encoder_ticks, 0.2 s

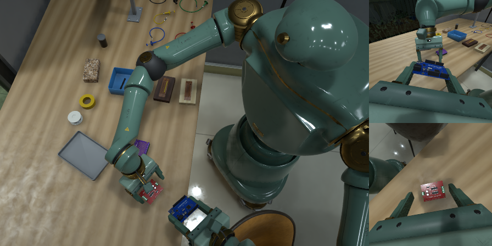R joints 88 16 -78 68 -117 95 91, 587 -23 60, -11 35 -93, 95 32 1, 88. L joints 53 46 -38 110 113 -60 142, 544 102 171, 27 -88 -40, -95 -17 -27, 69. Torso joints 217. Camera 606 191 984, -23 -34 -91, -84 54 1
3051,2229,1156,2818,722,3128,3083,88,2657,2576,1611,3297,3339,1364,3669,69,217

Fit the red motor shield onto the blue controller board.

3036,2227,1154,2802,722,3113,3071,88,2667,2549,1623,3261,3346,1345,3660,59,219
